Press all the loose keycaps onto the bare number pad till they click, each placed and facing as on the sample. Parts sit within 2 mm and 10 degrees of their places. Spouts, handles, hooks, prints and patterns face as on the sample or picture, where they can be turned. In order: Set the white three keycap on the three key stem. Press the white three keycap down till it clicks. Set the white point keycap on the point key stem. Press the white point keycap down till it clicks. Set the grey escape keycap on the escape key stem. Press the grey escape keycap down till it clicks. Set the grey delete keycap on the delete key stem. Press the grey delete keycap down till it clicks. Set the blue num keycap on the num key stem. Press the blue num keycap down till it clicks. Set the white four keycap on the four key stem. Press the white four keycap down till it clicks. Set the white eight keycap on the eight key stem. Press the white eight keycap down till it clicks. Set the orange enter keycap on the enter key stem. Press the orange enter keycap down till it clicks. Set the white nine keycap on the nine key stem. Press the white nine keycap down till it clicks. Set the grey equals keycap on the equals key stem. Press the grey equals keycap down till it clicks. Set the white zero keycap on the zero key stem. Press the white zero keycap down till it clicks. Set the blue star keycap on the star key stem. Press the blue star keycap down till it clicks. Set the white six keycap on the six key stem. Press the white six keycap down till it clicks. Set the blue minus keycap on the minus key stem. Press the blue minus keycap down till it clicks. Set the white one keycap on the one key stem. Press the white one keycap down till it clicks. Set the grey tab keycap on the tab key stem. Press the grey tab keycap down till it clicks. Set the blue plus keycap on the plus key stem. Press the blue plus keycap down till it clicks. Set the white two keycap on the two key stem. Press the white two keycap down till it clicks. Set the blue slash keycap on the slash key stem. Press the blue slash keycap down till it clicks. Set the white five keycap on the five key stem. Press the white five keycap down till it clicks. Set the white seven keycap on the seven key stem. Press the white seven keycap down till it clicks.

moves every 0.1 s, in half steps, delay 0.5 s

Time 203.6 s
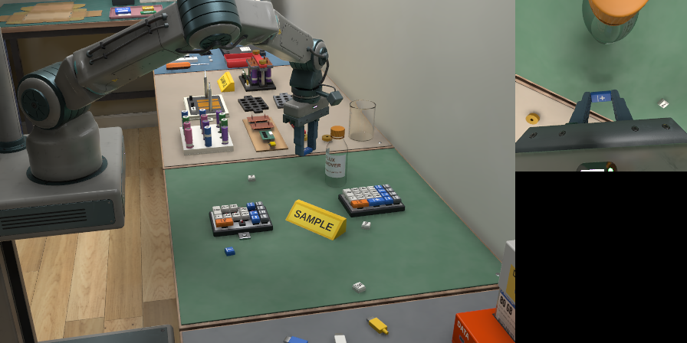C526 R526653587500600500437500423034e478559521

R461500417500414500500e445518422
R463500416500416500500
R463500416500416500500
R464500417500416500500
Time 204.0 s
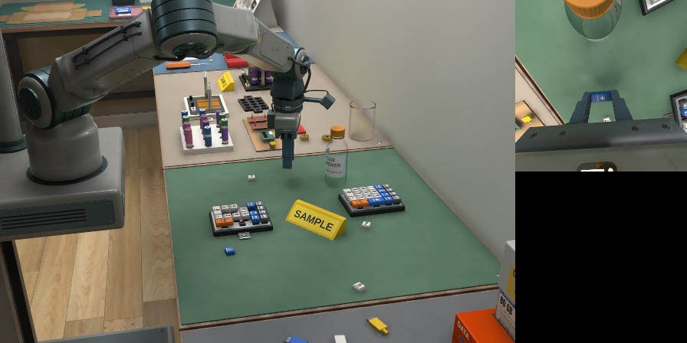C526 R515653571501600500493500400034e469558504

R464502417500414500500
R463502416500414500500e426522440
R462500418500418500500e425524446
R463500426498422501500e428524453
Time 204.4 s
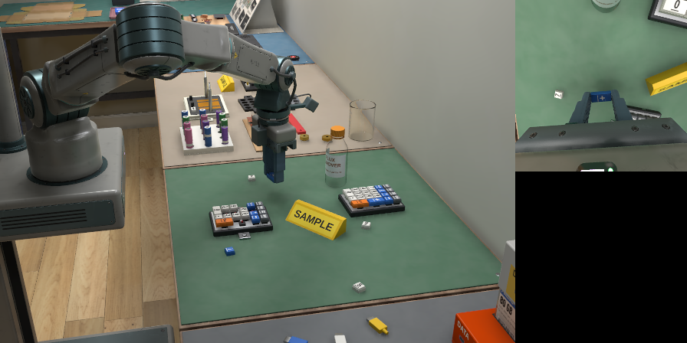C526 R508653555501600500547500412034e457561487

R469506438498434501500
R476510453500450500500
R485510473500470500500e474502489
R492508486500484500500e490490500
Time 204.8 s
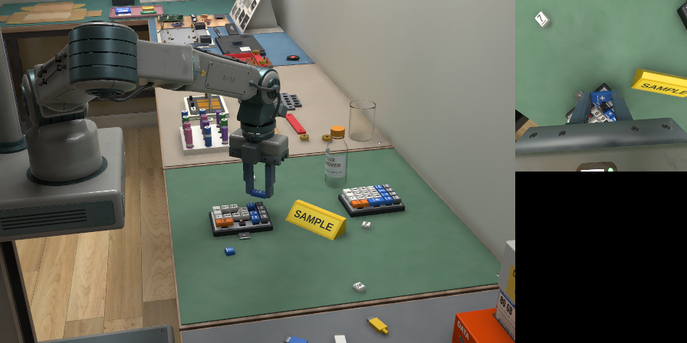C526 R500653537501600500590500456034e442564473

hold
R499502498
R500500500500500500500
hold
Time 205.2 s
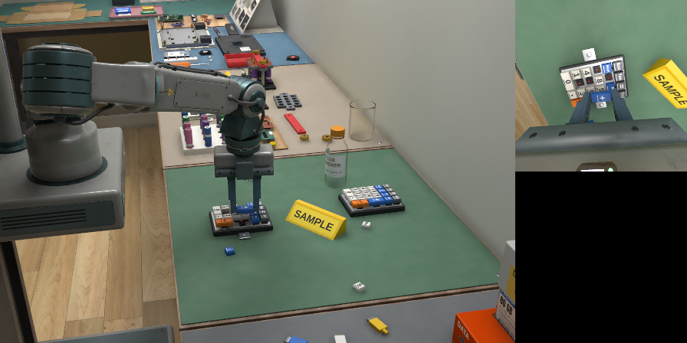C526 R492654521500600500599500510034e429569465

R500500500
R500502500
R500504497500498500500
R500506497
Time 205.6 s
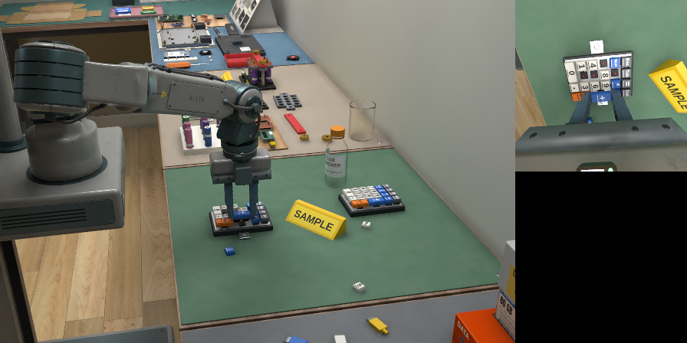C526 R491655519500600500599500517034e427568465

R500508500
hold
hold
R500500500
hold
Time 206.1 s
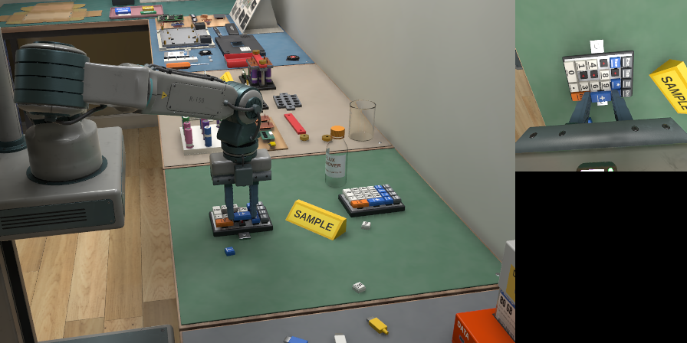C526 R491656519500600500598500518034e427568465

R500500500500500500510
R500500500500500500505
hold
hold
hold
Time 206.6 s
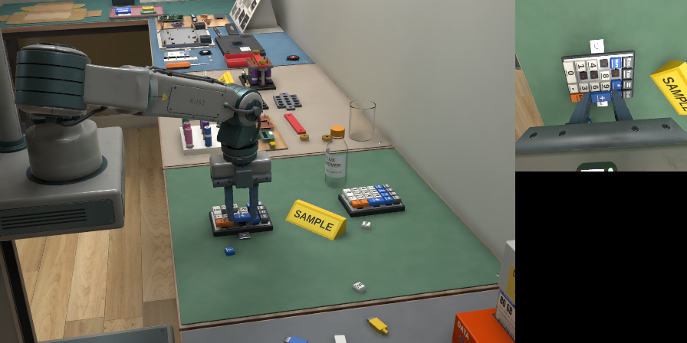C526 R491656519500600500598500518034e427569465

hold
R500496500
R500490500500500500468
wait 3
R500502500
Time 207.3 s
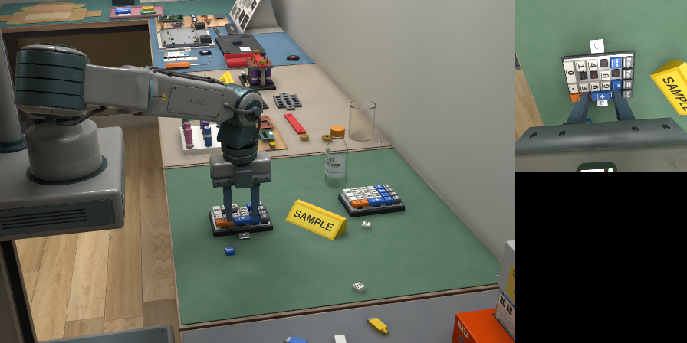C526 R491656519500600500598500518039e427569465

R500508500
R500518500
R500526500
R498536501e512504503
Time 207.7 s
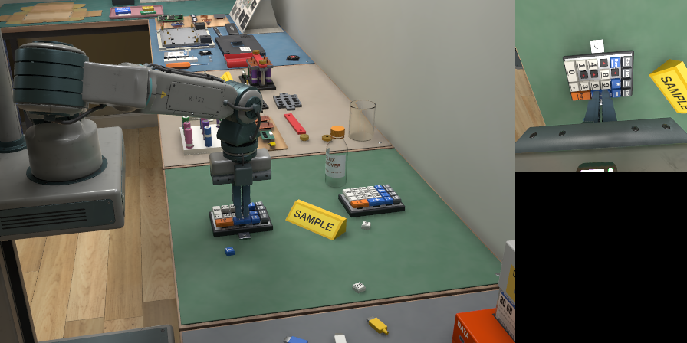C526 R491655519500600500598500518003e427568465

R500536500e514504505
Re510510500
hold
hold
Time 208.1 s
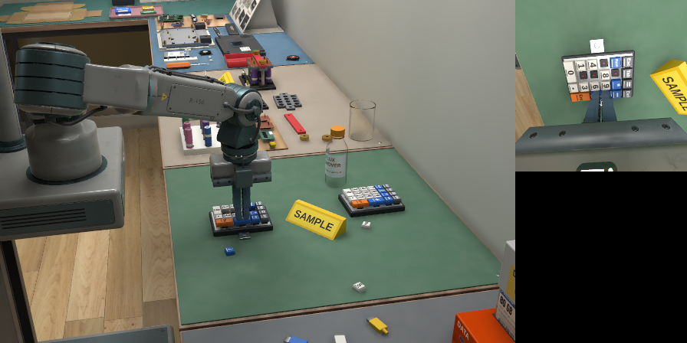C526 R491656519501600500598499518003e427568465

R500508500
R500486500
R510478500500502500500
R524480499500506500524
R553490501500514500500
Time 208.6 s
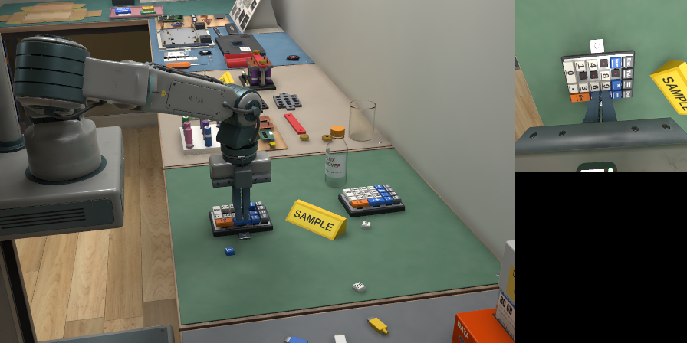C526 R491656519501600500598499518003e428566466

R578496502500520500500
R601498502498526501500
R620500501498530501500e588526535
R630500504499532498500e590532541
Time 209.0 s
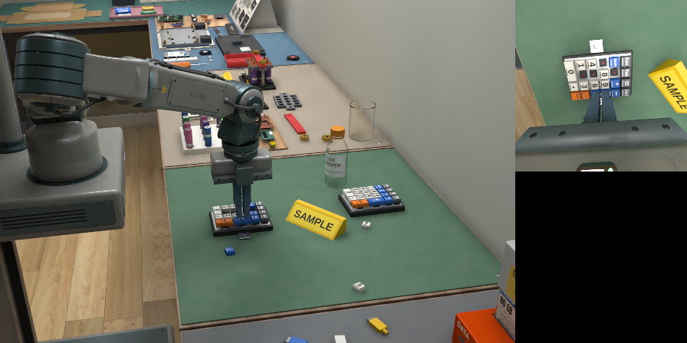C526 R492655519500600500598500518003e428565467

R630500504499532498500
R627500503499532498500
R620504501499530498500e582522564
R600510501499524498500e569514563
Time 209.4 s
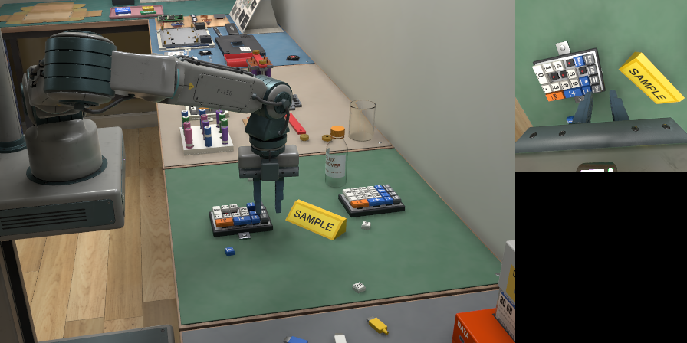C526 R507653519500600500600500504027e439566471

R576518501499520498500e551518549
R547526500499512498500
R524530499499506498500
R509522498
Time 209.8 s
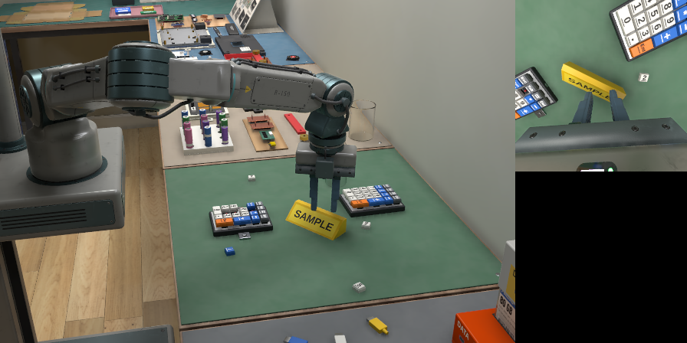C526 R535652520499600500598501480027e458573481

hold
R500500500
hold
R500502500
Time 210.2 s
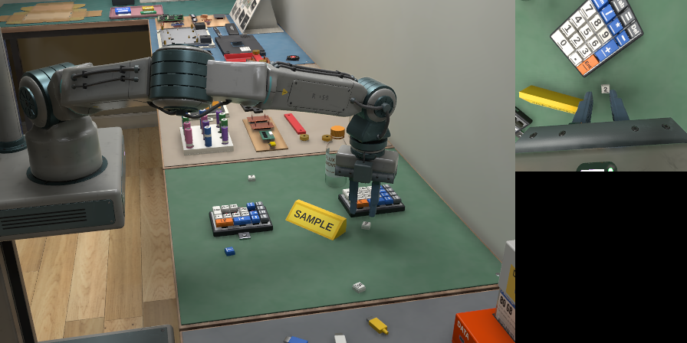C526 R551656520499600500594501466027e470578492

R499510498
R499516496
R499516496
R499512498e502498503
Re500486507
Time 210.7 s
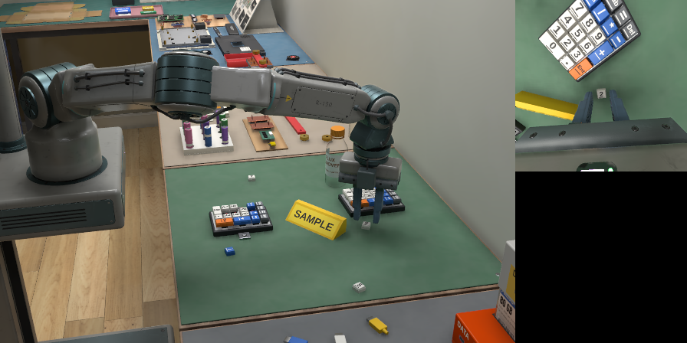C526 R553659520500600500594500465027e472579492

R501500502502500499484
R500500500
R502500499500500500500
R500500500
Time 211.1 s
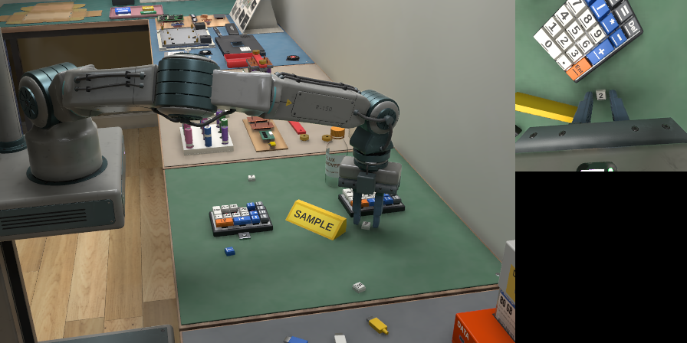C526 R553661520500600500594500465027e472581492

hold
R499490498500500500495e498486504
R497478500e494480502
R490462503500504500500
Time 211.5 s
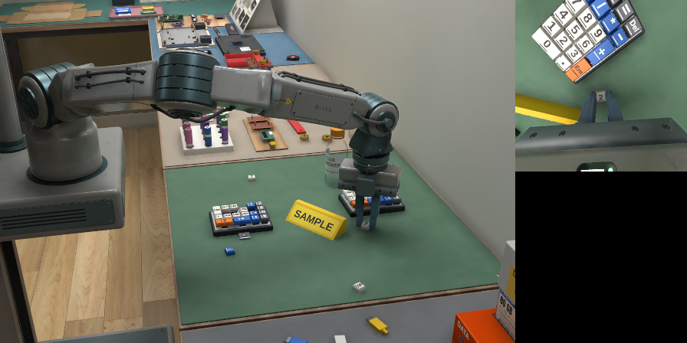C526 R553662520500600500594500465016e472579493

R477458502500510500500
R454466504500520500500
R429482508500530500500
R404492508501542502500
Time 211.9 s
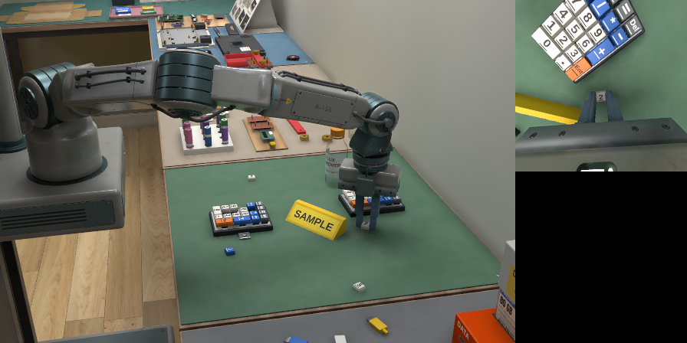C526 R553662519500600500594500465016e472578493

R388494510501548502500
R381496511501552502500
R379498512501552502500
R379500512501552502500
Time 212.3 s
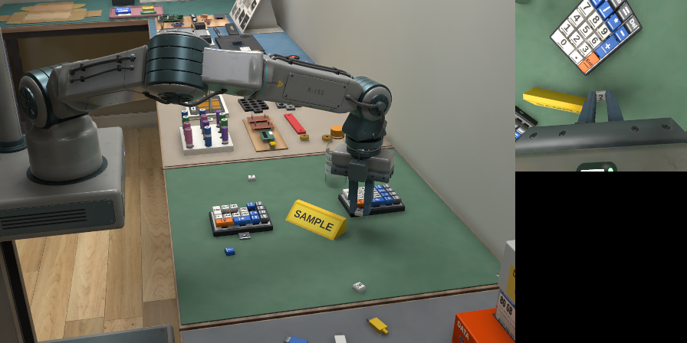C526 R547654520501600500591499458016e467571491

R379500512501552502500
R382500512501550502500
R389500512500548500500e440434527
R408504510500540500500e454446529
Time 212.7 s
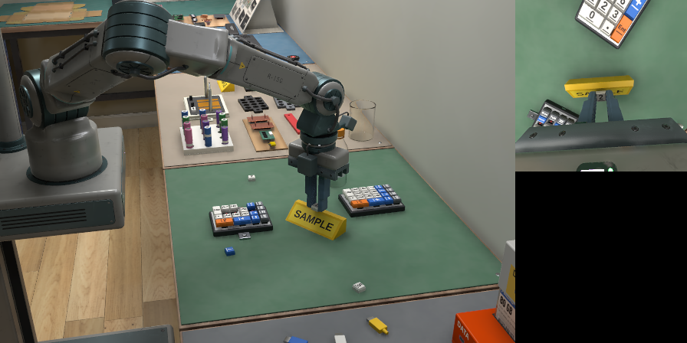C526 R525653522501600500572499431016e453557486

R432510508501530502500e471464521
R458512504501518502500e487484512
R478508501501510502500
R493504500500504500500
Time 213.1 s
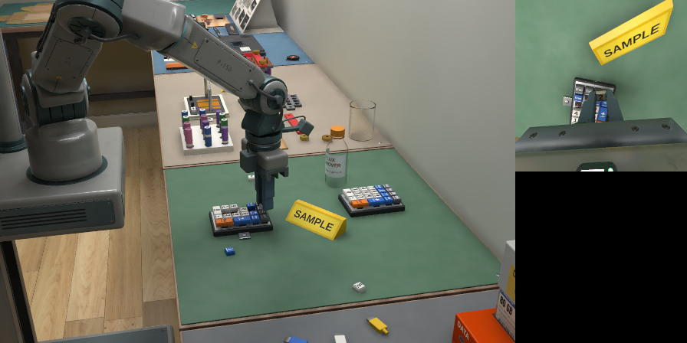C526 R503653524501600500545500411016e438543486

hold
hold
hold
R501502502500498500500
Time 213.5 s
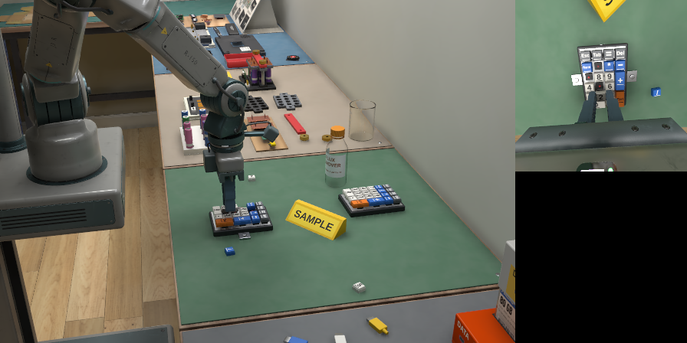C526 R485654526500600500520500402016e431534491

R501504502500496500500
R501506502
R500506500
R500506500
hold
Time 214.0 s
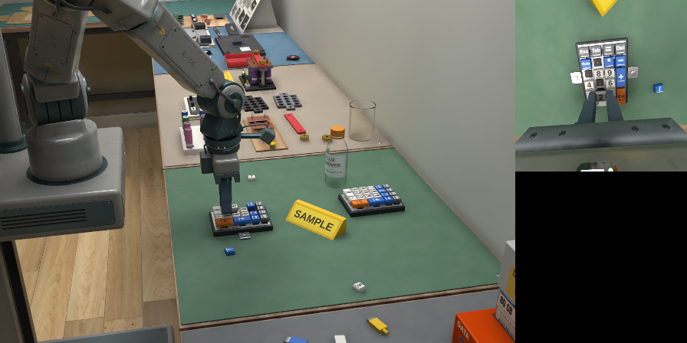C526 R483655526500600500517500401016e431534492

R500500500
hold
R500500500500500500510
R500500500500500500505
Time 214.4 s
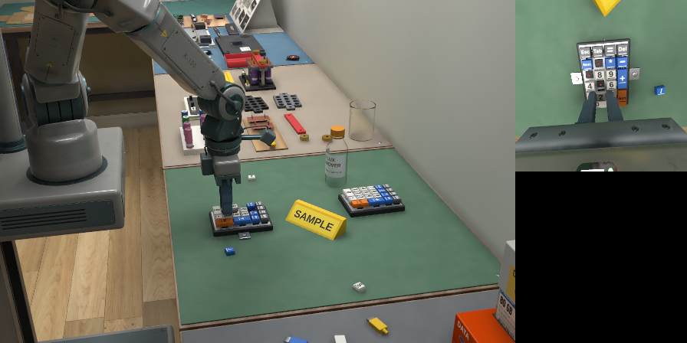C526 R484656526500600500519500402016e432535491

hold
hold
hold
hold
R500494500
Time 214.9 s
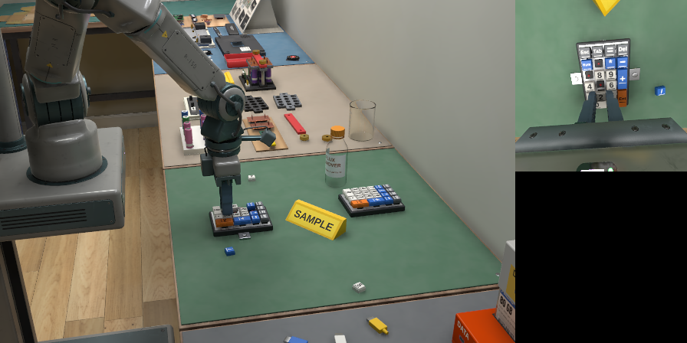C526 R484657526501600500519500402020e432535491

R500490500500500500486
hold
R500498500
hold
R500502500
R500508500
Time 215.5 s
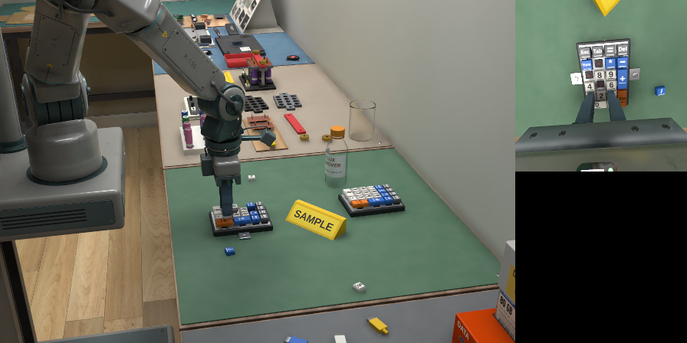C526 R484656526500600500519500402021e432535491

R500518500
R500526500
R500532500
R500534500
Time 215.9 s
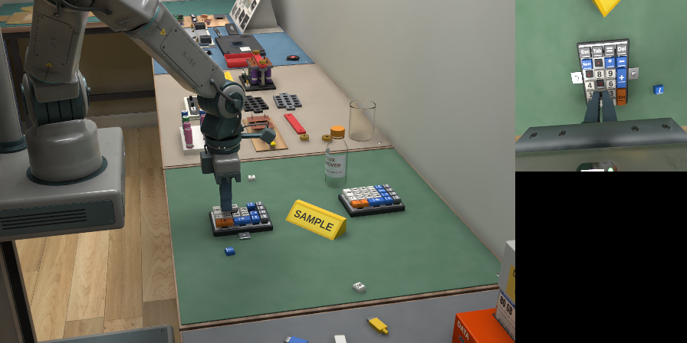C526 R483655526500600500519500402004e431534491

hold
hold
R500508500
R499486498
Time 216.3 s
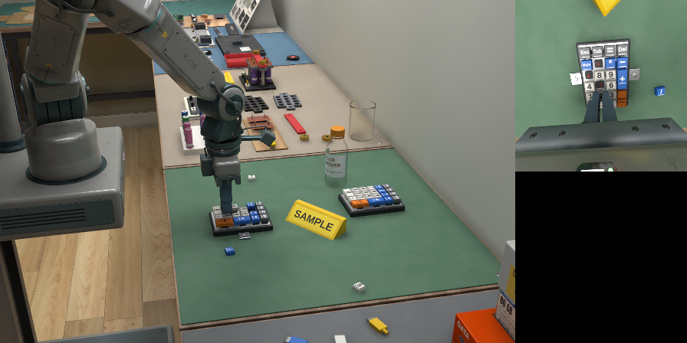C526 R484657526501600500519499402004e433535491

R500478490
R500480480500496500523
R505490459500494500500
R507494438500492500500
R507498418500490500500
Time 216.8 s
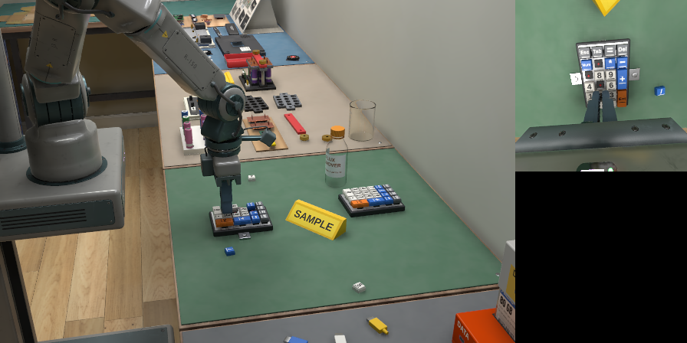C526 R484656526500600500519500402004e433535491

R508502410500488500500
R508518420500488500500
R505532439500492500500
R503532463500494500500
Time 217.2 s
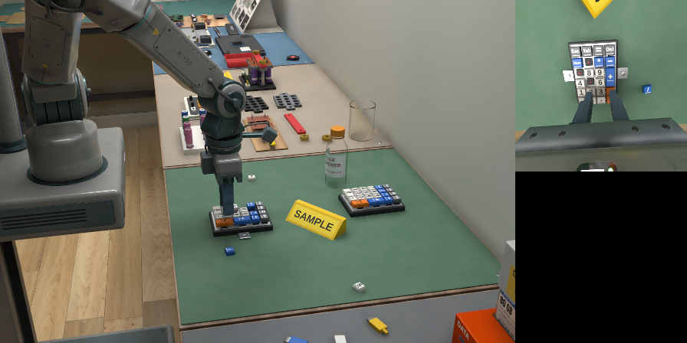C526 R484653520500600500522500402027e428534489

R501522482
R501510492
hold
hold
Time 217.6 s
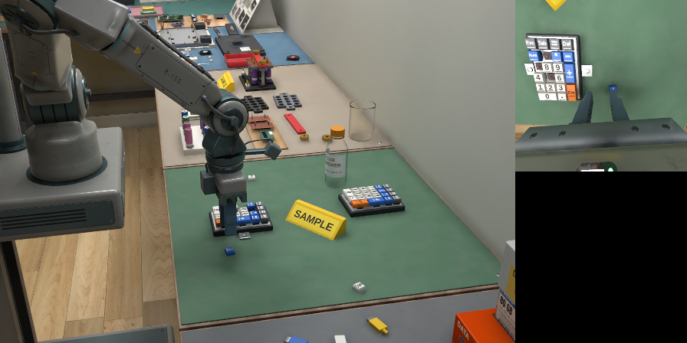C526 R485654504500600500529500404027e421540481

hold
R500508500
R499518498
R499518498
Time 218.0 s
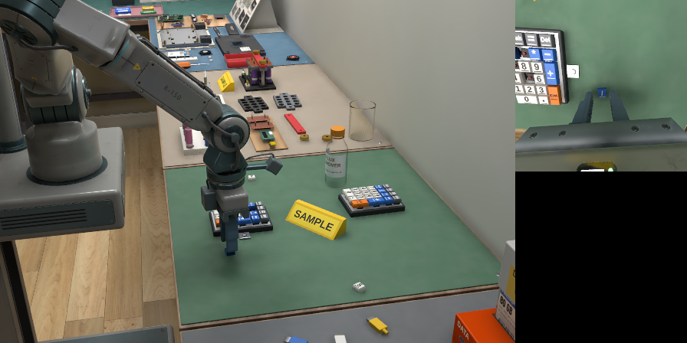C526 R486659499500600501532501405027e421544477

R500512500
R500506500
R500502500500500500484
hold
R500500500
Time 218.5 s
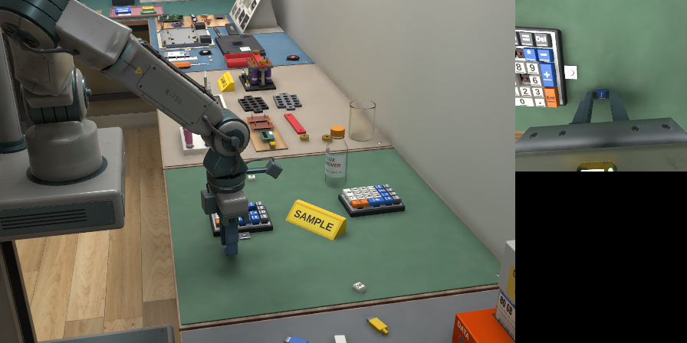C526 R486661498500600500532500405027e422545477

hold
R500498500
R500490500
R501478502
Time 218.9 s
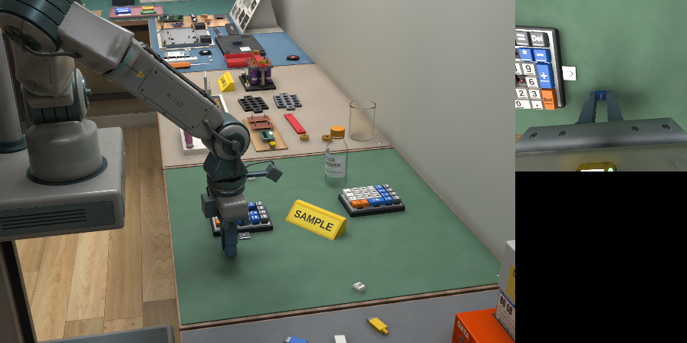C526 R486663498500600500531500405016e423546476

R503464510500502500500
R507456522498504501500
R516466545498506501500
R525480568500508500500
R532492591500512500500
R535496601500514500500e568486545
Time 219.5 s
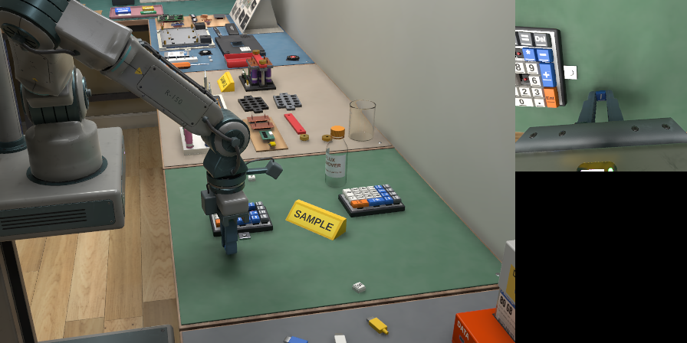C526 R486660498500600500532500405016e422545477

R531504589500512500500e565492541
R523510568502510499500
R514512539502506499500
R505508521
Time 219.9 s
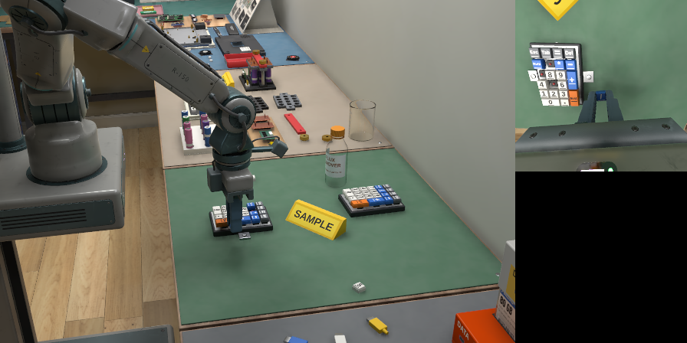C526 R489653507500600500527500404016e425540482

R503504508
hold
R500500500
hold
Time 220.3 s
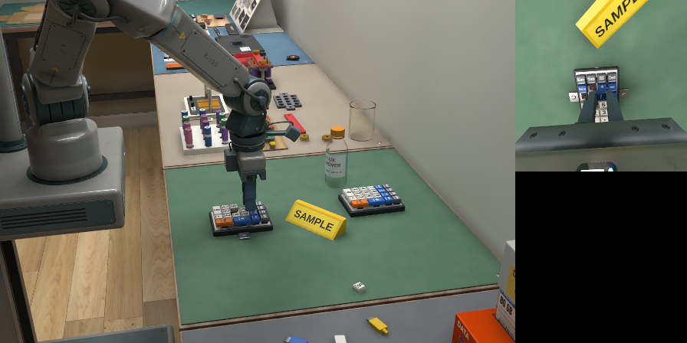C526 R496654526500600500519500402016e438538490

hold
R500502500
R500504500
R500506500
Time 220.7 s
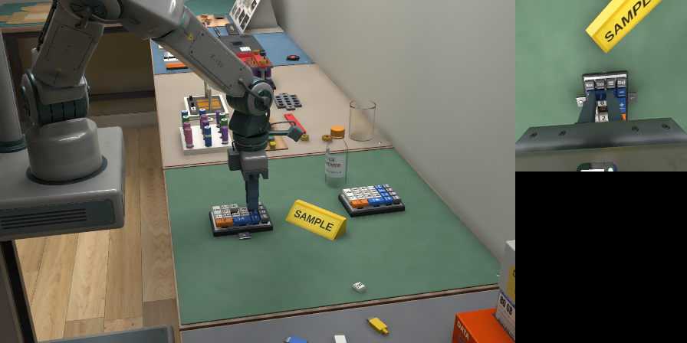C526 R496655529500600500518500402016e440539491

R500508500
hold
hold
hold
R500500500500502500510
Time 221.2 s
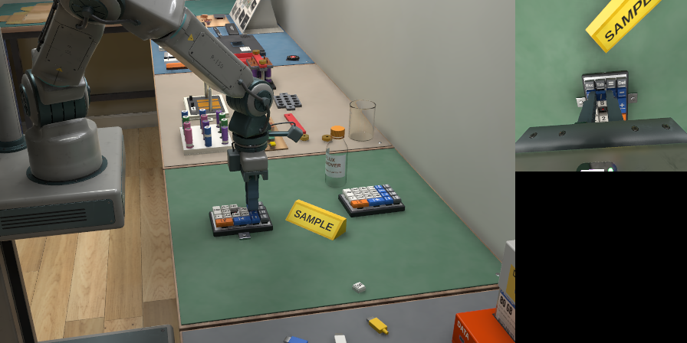C526 R496656529500600500518500402016e441539491

R500500500500502500505
hold
hold
hold
hold
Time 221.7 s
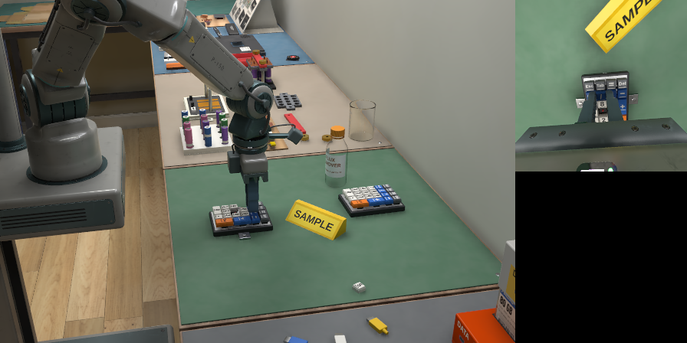C526 R496656529500600500518500402016e441540491

R500494500
R500490500500500500486
hold
hold
R500508500
